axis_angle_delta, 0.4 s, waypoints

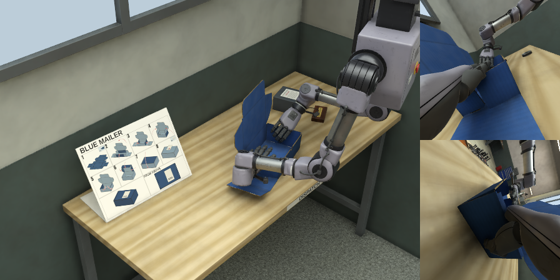R 416 -130 31, 48 12 -87, -11 99 7, 12, tips 16 42 122, 23 69 124, 5 68 124, -12 66 121, -32 67 109. L 386 120 21, -6 -52 -85, -17 85 -50, 30, tips 56 -104 75, 30 -143 97, 5 -153 102, -20 -145 98, -44 -122 85. Base. Camera -287 1792 1451, 39 -71 -58, -88 -48 -1

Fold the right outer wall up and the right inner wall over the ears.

right position: -0.2 0.3 -1.6; rotation: -0.83 -0.56 -0.07 2.4; gripper: 0.0; thumb: 0.3 2.1 -1.0; index: -0.1 -1.2 -0.3; middle: 0.0 -0.5 -0.1; ring: 0.0 -0.3 -0.1; little: 0.0 -0.1 0.0
left position: -0.1 0.2 -0.1; rotation: 0.29 0.96 -0.03 0.4; gripper: 3.0; thumb: 0.0 0.0 0.0; index: 0.0 0.0 0.0; ring: 0.0 0.0 0.0; little: 0.1 0.0 0.0
base: 0.0 0.0 0.0
